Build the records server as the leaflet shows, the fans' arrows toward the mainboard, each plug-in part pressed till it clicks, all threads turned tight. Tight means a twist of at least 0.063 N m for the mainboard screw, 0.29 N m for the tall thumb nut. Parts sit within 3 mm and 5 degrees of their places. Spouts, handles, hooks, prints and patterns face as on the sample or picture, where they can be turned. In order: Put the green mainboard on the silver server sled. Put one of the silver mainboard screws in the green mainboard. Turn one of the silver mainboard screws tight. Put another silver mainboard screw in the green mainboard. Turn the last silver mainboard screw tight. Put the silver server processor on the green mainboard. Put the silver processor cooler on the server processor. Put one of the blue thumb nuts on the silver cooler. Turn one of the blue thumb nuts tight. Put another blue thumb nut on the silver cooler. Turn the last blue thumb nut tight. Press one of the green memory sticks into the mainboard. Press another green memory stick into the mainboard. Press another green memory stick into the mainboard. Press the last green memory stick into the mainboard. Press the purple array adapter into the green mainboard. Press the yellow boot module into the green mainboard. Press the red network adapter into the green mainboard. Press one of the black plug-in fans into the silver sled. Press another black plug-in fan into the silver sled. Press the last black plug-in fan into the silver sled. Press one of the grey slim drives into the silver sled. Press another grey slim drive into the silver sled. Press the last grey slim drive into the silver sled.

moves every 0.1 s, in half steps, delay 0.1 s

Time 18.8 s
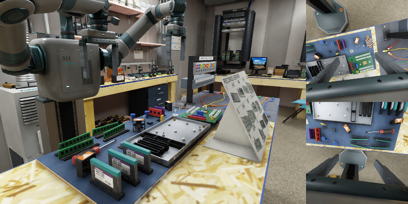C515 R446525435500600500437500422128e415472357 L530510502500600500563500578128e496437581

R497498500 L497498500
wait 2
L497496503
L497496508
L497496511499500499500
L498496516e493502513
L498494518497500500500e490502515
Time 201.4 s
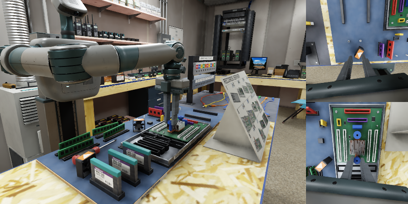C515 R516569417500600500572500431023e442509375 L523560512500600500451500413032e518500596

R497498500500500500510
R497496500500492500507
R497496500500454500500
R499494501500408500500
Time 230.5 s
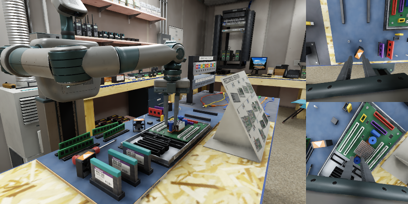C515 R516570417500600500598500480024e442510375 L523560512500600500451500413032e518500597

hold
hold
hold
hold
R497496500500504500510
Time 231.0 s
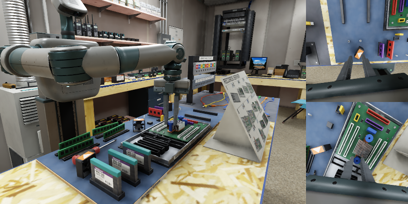C515 R516570417500600500595500470024e442510375 L523560512500600500451500413032e517499597

R497496500500504500508
R497496500500502500500
R497498500
hold
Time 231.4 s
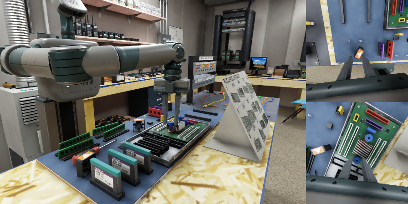C515 R516569417500600500595500469032e442510375 L523560512500600500451500413032e517499597

hold
R496488499500498500500
R496472499500494500500
R479458493500478497500
R448454481500456497500e469490460
R413462468500432500500e445494436 Le500494500
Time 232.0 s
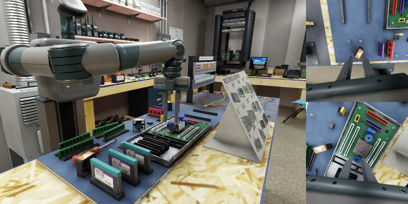C515 R515565416500600500597500476032e440507372 L523560512500600500451500413032e517499597

R387476459500416500500 Le503506497
R375490455500406500500
R370496453499398501500
R369498452500390503500
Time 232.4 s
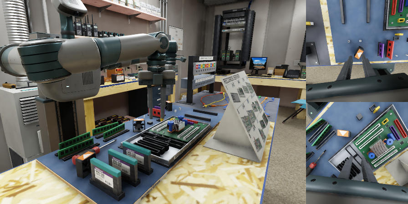C515 R499561410501600500599499517032e430507361 L523560512500600500451500413032e518500597

R369498452500384503500e397484427
R369498452500380503500e393482431
R368498453500380503500e390490437
R368500453500380503500e389502444
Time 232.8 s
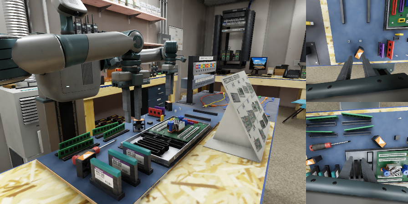C515 R478561402501600500567500574032e413506348 L523560512500600500451500413032e518500597

R369500452500380503500
R369500452501382501500
R370500453501384501500
R375510455501390501500
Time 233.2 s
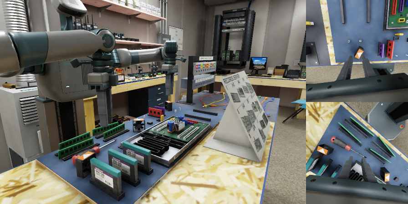C515 R456561394501600500503500600032e392506338 L523560512500600500451500413032e517500597

R387524459499398501500
R413536468499406501500
R445540481499416501500
R472532491500434503500e472518497
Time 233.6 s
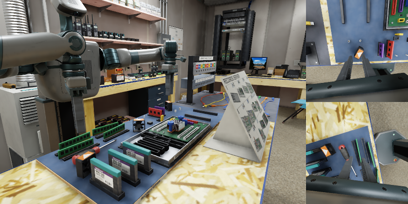C515 R436565386501600500439501579032e369512333 L523560512500600500451500413032e517500597

hold
R497506500500484500500
hold
R497498500
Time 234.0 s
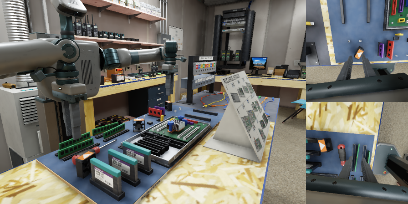C515 R434569385500600500423500563032e368513333 L523560512500600500451500413032e518500597

R497498500500500500500
R499500501500500500481
R501512504
R503528509
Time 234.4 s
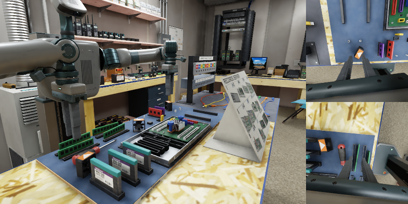C515 R434569385500600500422500563030e368513333 L523560512500600500451500413032e518500597

R503542509
R501546507
R500544503
R499536501
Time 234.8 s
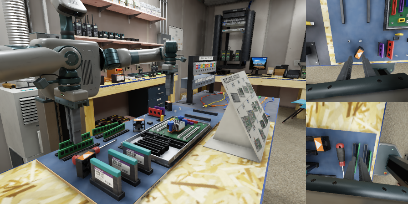C515 R435576386500600500422500563013e369518333 L523560512500600500451500413032e518500597

R497522500
hold
hold
hold
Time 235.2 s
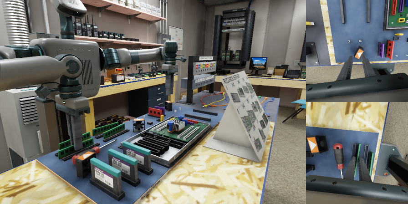C515 R435580386500600500422500563013e369520333 L523560512500600500451500413032e518500597

hold
hold
R499500501
R500500500
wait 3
R499500501500502500487
hold
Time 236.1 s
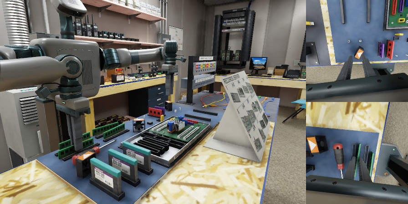C515 R435580386500600500422500563013e369520333 L523560512500600500451500413032e518500597

hold
hold
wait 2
R497496500
R497484500
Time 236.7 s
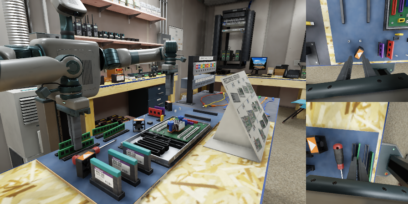C515 R435580387500600500423500564004e369520333 L523560512500600500451500413032e518500597

R499466501
R510434507500498500500
R525410517
R558414533e583446511
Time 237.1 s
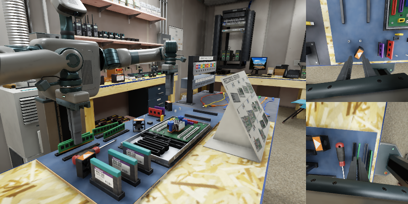C515 R436573387500600500423500563004e370517333 L523560512500600500451500413032e518500597

R587436552500498500500e619454524
R610466566
R619486573500496500500
R622492573
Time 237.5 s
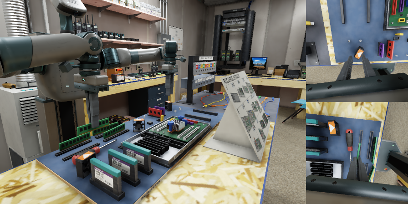C515 R453563397499600500422499562003e394509339 L523560512500600500451500413032e518500597

R622496573
R622498573500498497500
R625500573
R625500573500496497500
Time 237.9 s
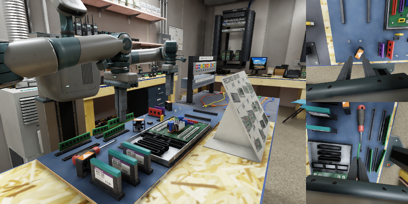C515 R472562408499600500421499561003e411509347 L523560512500600500451500413032e518500597

R625500573
R624498572
R624500572500498497500
R618506569
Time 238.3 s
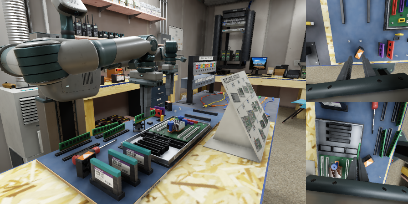C515 R494563421499600500420499560003e431508362 L523560512500600500451500413032e518500597

R608514562500498497500
R577524545499498496500
R546528527
R520522509
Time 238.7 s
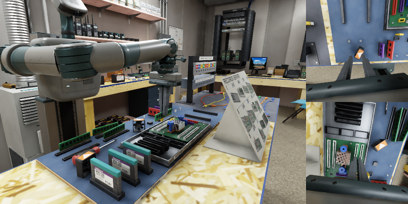C515 R511565432499600500419499559003e445508378 L523560512500600500451500413032e518500597

hold
R499502499
hold
hold
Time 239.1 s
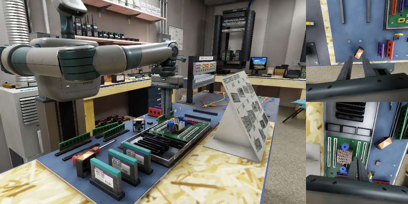C515 R513568432500600500419500559003e446509380 L523560512500600500451500413032e518500596

R497514500
R497528500
R497538500
R499538499
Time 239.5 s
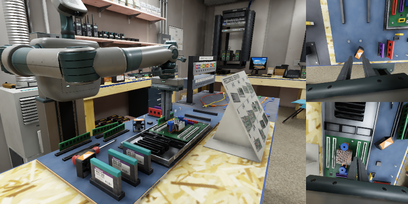C515 R513571432500600500419500559003e446510380 L523560512500600500451500413032e518500597

R497534500
R497532500
R499532499
R499538499
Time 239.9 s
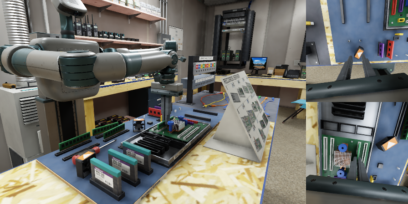C515 R513575432500600500419500559003e446513380 L522560512500600500451500413032e518500597

R499536499
hold
hold
R499518499
R499506499
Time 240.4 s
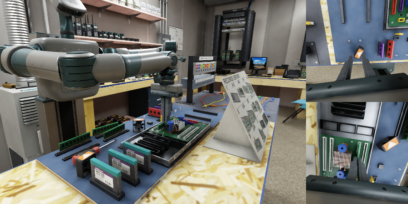C515 R513576432501600500419501559003e446514380 L522560512500600500451500413032e518500596

R499502499
R499498499
hold
hold
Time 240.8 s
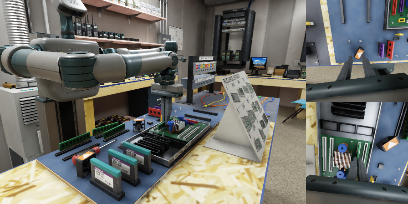C515 R513576432500600500419500559003e446514380 L523560512500600500451500413032e518500596

R499498499500500500510
R499500499
hold
R497496500
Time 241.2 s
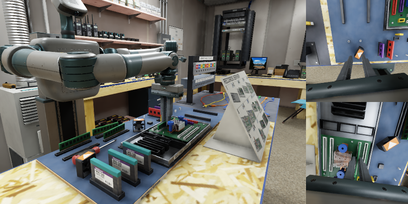C515 R513576432500600500419499559013e446514380 L523560512500600500451500413032e518500597

R496480501
R494462500
R479438493
R456422484499498499500
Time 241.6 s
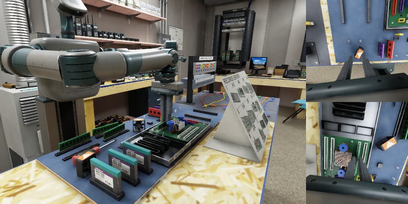C515 R512573432500600500419500559013e446513380 L523560512500600500451500413032e518500597

R423432470
R392458458500498500500
R370480448
R362492445
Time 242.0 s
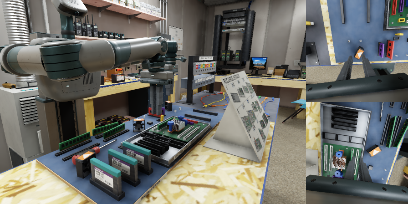C515 R500563427501600500419501558013e439507371 L523560512500600500451500413032e518500597

R359498448
R359500448500498503500
R359500448
R359500445
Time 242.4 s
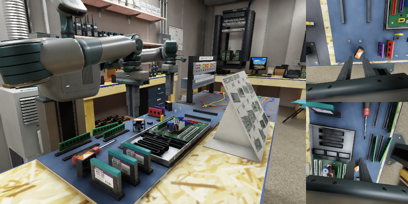C515 R476562418501600500418501557013e424508356 L523560512500600500451500413032e518500597

R359500445
R358502446500498503500
R358500446
R361502446
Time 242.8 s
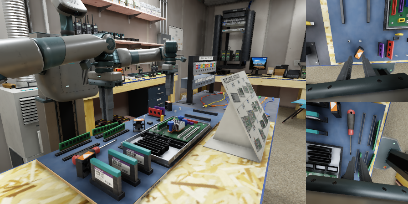C515 R453562408501600500418501557013e405509343 L523560512500600500451500413032e518500597

R366512449501498501500
R380524455e367514465
R413534468
R448536481
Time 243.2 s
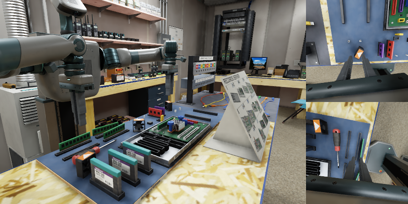C515 R432565400501600500417501556013e381511335 L523560512500600500451500413032e517500597

R476526493500500503500
R493514499
R497504500
hold
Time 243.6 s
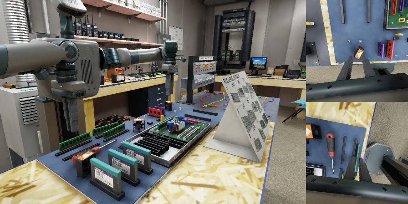C515 R428569398500600500417500556013e374513334 L523560512500600500451500413032e518500597

hold
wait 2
R501512504
R503528509
R503542509
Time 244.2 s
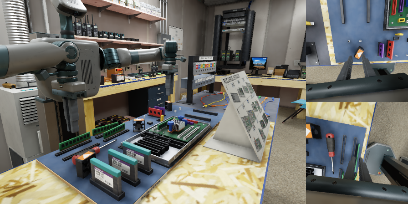C515 R428570398500600500417500556013e374514334 L523560512500600500451500413032e518500597

R501546507
R499542504
R499536501
R497522500
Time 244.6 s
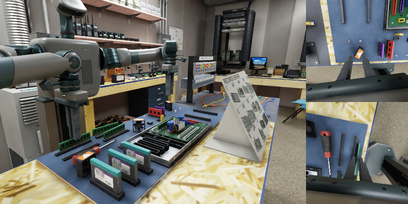C515 R428578400500600500417500556013e375520334 L523560512500600500451500413032e518500597

R497510500
hold
hold
hold
R497500500500500500487
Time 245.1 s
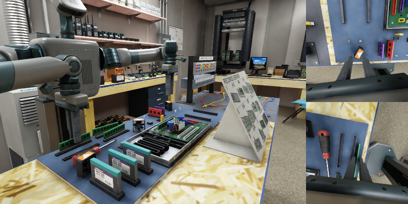C515 R428580399500600500417500556013e375521334 L523560512500600500451500413032e518500597

hold
hold
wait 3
R497490500
R499472501
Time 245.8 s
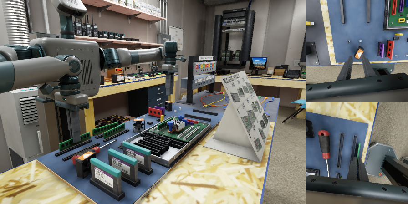C515 R428580399500600500417500556004e375521334 L523560512500600500451500413032e518500597

R510442504
R527410513
R556406526e582436515
R593428543e617444528
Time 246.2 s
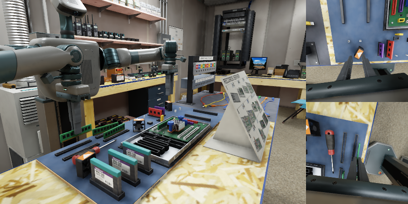C515 R431570401500600500417500556003e378516334 L523560512500600500451500413032e518500597

R620460556500502500500 Le501498499
R635482564
R641494566
R641500566
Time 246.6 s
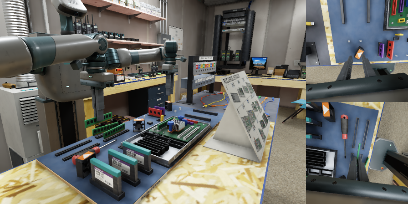C515 R451562410499600500418499557003e399508341 L523560512500600500451500413032e518500597

R642500565500502497500
R642500565
R644500566
R644500566
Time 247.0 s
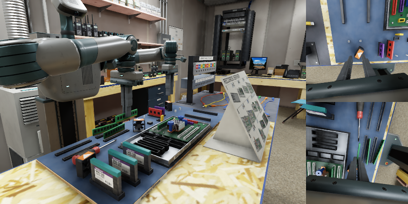C515 R476562421498600500418498557003e422508354 L523560512500600500451500413032e518500597

R641502564
R635508561499502496500
R613518549
R577530533
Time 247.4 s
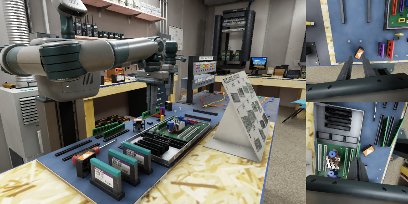C515 R500563433498600500418499558003e439507371 L523560512500600500451500413032e518500597

R542530517
R517520506
hold
hold
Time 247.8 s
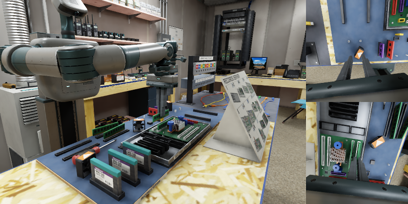C515 R508567436500600500419500558003e445509379 L523560512500600500451500413032e518500596

hold
R497514500
R497528500
R497538500
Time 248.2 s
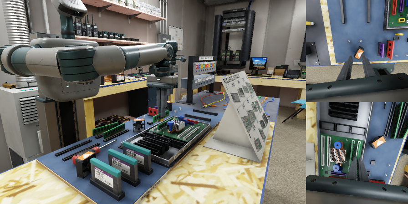C515 R508569436500600500419500558003e445509379 L523560512500600500451500413032e518500597

R499538499501502499500
R499534499
R497532500
R497532500
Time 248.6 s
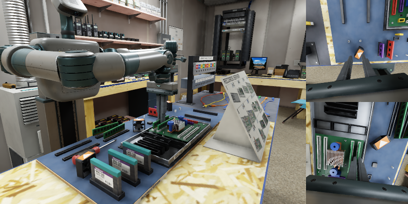C515 R508575436500600500419500559003e445513379 L523560512500600500451500413032e518500597

R497538500
R497538500
hold
hold
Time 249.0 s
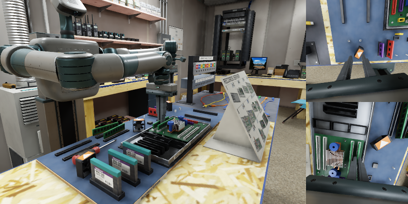C515 R508576436501600500419501559004e445514378 L522560512500600500451500413032e518500596

hold
R497518500
R497508500
R497502500
R497498500
hold
